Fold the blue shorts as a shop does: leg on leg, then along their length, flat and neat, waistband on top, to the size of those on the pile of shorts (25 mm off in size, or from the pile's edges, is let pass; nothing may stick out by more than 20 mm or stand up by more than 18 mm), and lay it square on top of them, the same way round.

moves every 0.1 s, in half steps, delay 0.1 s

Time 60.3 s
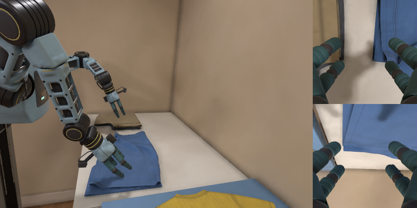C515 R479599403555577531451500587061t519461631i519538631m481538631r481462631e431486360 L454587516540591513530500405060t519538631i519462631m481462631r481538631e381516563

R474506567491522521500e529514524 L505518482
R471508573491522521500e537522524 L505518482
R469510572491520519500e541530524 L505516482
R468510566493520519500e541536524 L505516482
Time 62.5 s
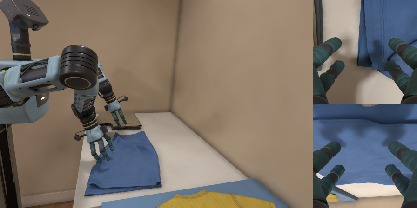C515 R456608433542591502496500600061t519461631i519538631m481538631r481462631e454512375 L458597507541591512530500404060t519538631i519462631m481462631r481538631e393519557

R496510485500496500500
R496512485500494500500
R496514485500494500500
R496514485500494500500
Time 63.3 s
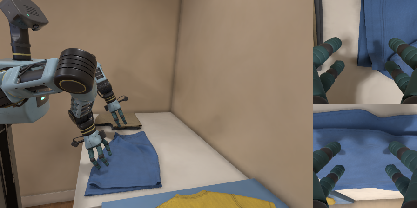C515 R456612428542591504491500600061t519461631i519538631m481538631r481462631e454514371 L458597507541591512530500404060t519538631i519462631m481462631r481538631e393519557

R497514493e503502508
R497510495e503500510
R498506498e503498508
R496502497
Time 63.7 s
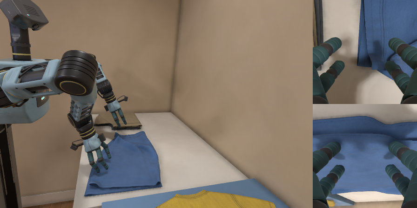C515 R455615427542591504490500600061t519461631i519538631m481538631r481462631e454515372 L458597507541591512530500404060t519538631i519462631m481462631r481538631e393519557

R495500495
R493500495
R493500493
R491500493
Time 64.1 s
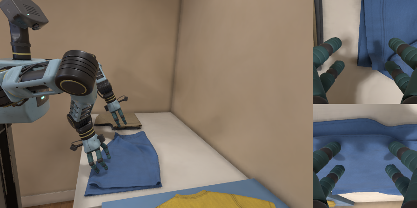C515 R455615427542591505490500600061t519461631i519538631m481538631r481462631e454515372 L458597507541591512530500404060t519538631i519462631m481462631r481538631e393519557

R491498493
R491498493
R491498493
R493500493
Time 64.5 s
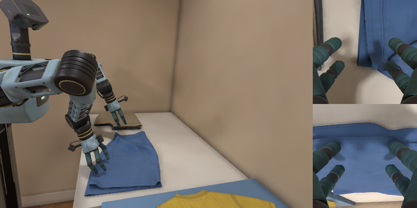C515 R454615426542591505490500600061t519461631i519539631m481538631r481462631e454515371 L458597507541591512530500404060t519538631i519462631m481462631r481538631e393519557

hold
hold
hold
R502494502
R503490505500502500500
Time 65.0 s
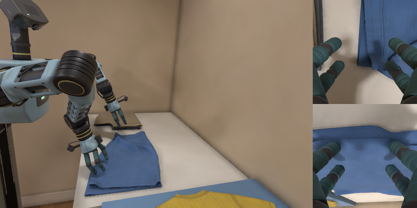C515 R453615425542591504490500600061t519461631i519539631m481538631r481462631e454515370 L458597507541591512530500404060t519538631i519462631m481462631r481538631e393519557

R507490509
R510496514
R510502512
R507506509
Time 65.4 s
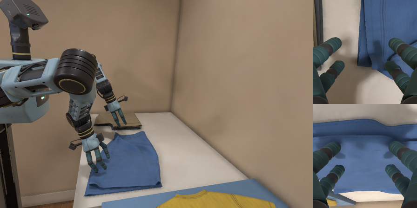C515 R455614427542591504491500600061t519461631i519539631m481538631r481462631e454514371 L458597507541591512530500404060t519538631i519462631m481462631r481538631e393519557

R503508505
R500508502
Re501500510
hold
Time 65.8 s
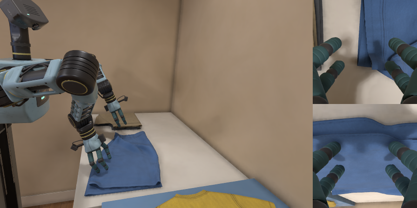C515 R455615427542591504491500600061t519461631i519539631m481538631r481462631e455515373 L458597507541591512530500404060t519538631i519462631m481462631r481538631e393519557

hold
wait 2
R497500495
R495500493
R493502493
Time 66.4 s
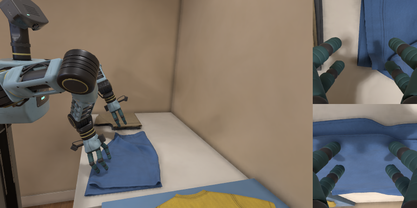C515 R455615427542591504491500600061t519461631i519539631m481538631r481462631e455514373 L458597507541591512530500404060t519538631i519462631m481462631r481538631e393519557

R491502493
R491500493
R491500491
R491500491
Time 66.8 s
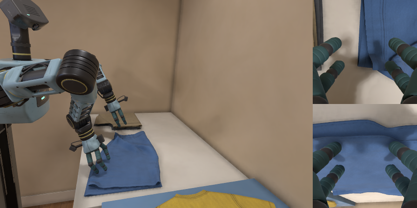C515 R454616426542591504491500600060t518462631i519539631m481538631r481462631e454514373 L458597507541591512530500404060t519538631i519462631m481462631r481538631e393519557

R491500493
hold
hold
Rt500498499
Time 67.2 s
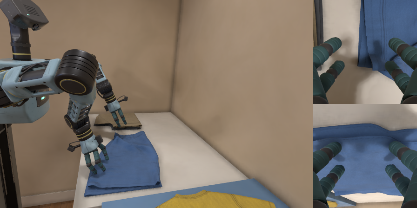C515 R453616425542591504491500600061t518462631i519539631m481538631r481462631e454514372 L458597507541591512530500404060t519538631i519462631m481462631r481538631e393519557

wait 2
R498500498
Rt500499501 L498500498t500495500i500505500m500505500r500495500
R496500497498500500500 L499504496
R496500497 L499506494t500495500i500505500m500505500r500495500
R494502497 L499508494t500495500i500505500m500505500r500495500
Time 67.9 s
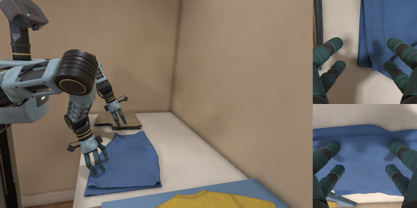C515 R453616425542591504491500600062t518461631i519539631m481538631r481462631e454514372 L458597507541591512530500404054t519535631i519465631m481465631r481536631e393519557

R497502495500500502500 L497508492t500495500i500505500m500505500r500495500
R495500495 L497510492t500495500i500505500m500505500r500495500
R495500495t501500500i500499500 L497512490t500495500i500505500m500505500r500495500
R495500495500500502500 L497512490t500495500i500505500m500505500r500495500
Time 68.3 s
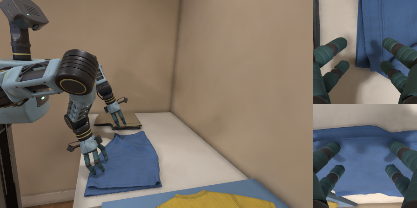C515 R453616425541591503491501600063t518461631i519539631m481538631r481462631e454514372 L458598506541591512530500405045t519530631i519469631m481469631r481531631e394520556

L497512490t500495500i500505500m500505500r500495500
R495500495499500504500 L497512490t500495500i500504500m500505500r500494500
Ri500498500 L497514490t500495500i500505500m500505500r500494500
R495500495 L497514490t500495500i500504500m500505500r500494500
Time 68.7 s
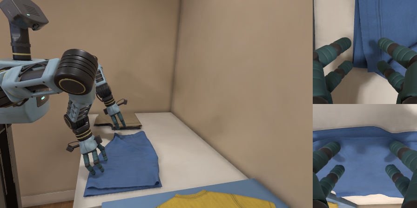C515 R452616424540592503491501600062t519461631i519539631m481538631r481462631e454514371 L458601504540591512530500404032t519524631i519475631m481475631r481525631e396521555

R494502497500498502500t500501500 L498514488t500495500i500504500m500505500r500494500
R494502497 L498514488t500495500i500504500m500505500r500494500
R495500495500500502500 L498512488500500500500t500495500i500504500m500505500r500494500
R495500495502500502500i500498500 L497514490t500495500i500504500m500505500r500494500
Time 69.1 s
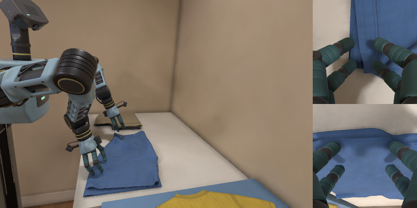C515 R451616424539592503491501600062t519461631i519539631m481538631r481462631e454514371 L458604502541591512530500404022t519518631i519480631m481481631r481518631e398523554

R497500495502500502500 L497514490t500495500i500504500m500505500r500494500
R496500497500500502500t500499500 L497512490t500495500i500504500m500505500r500494500
R496500497499500504500 L497512490i500504500m500505500r500496500
R494502497 L499512492i500504500m500505500
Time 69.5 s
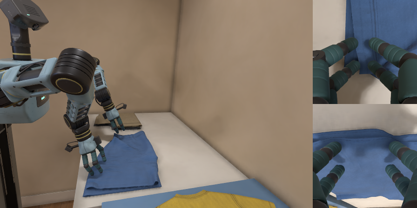C515 R451616423537593503491500600061t519462631i519539631m481538631r481462631e453514369 L458606500540591512530500405011t519512631i519484631m481486631r481511631e400524552

Rt499499500 L499512492t500499500i500504500m500503500
R495500495500500502500 L497510492i500504500
L497508492t500497499i500503499m500503499r500496498
R497500495500500502500t500499500 L497508492t500499500i500502500m500501500r500500499
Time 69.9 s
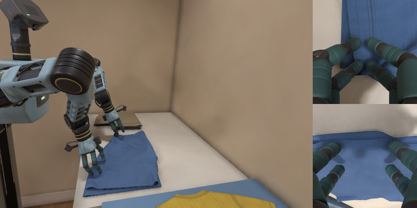C515 R450616423536593503491500600060t518462631i519538631m481538631r481462631e453513369 L458608499540591512530500405005t519510631i519488631m481490631r481509631e401525551

R496500497 Lr500501500
Rt501499500 Lt500501501r500502501
Lt500501500m500499500
Rt501499500 L498500500
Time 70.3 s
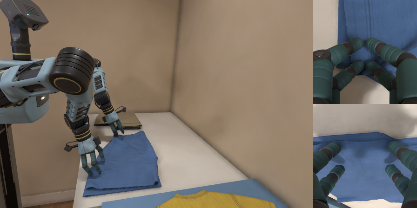C515 R450616422535594503491500600061t519461631i519538631m481538631r481462631e453513368 L458610497540591512530500405003t519509631i519490631m481491631r481510631e402526551

hold
Ri500500499
Ri500501500 L496506499
L494516501
L494524501
L496524501
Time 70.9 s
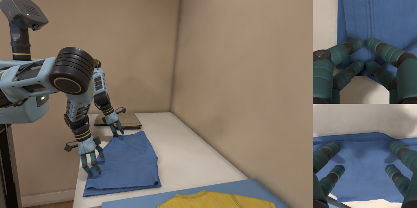C515 R450616422535594503491500600062t519461631i519539631m481538631r481462631e453513368 L457612498540591512530500405003t519509631i519490631m481491631r481510631e402527551

L498520502
L498516500
L498510500
hold
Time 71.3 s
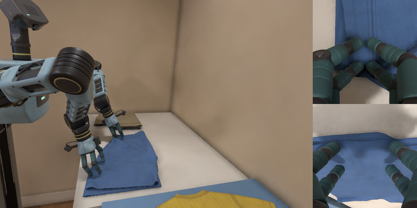C515 R450616422535594503491500600062t519461631i519539631m481538631r481462631e453513368 L457615498540591512530500405003t519509631i519490631m481491631r481509631e403529550

Lm500500501
hold
hold
Rt500500501
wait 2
L497504504
L497504508
Rt500500499 L497504510
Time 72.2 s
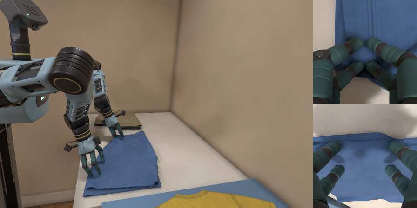C515 R450616422535594503491500600062t519461632i519539631m481538631r481462631e453513369 L457615498540591512530500405003t519509631i519490631m481491631r481509631e403529550

L496502512
L496502514m500498501
L498504516m500497501r500498499
L498504514r500497499
